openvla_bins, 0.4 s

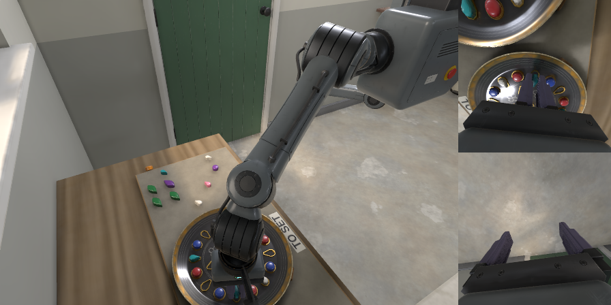R 424 -219 1574, 1 77 64, -88 30 -36, 94. L 16 291 562, 0 77 64, -100 5 -6, 13. Base. Camera 1410, -1 -77 -64

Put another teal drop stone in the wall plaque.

128 128 128 128 128 128 255 128 137 135 128 128 128 16 128 128 128
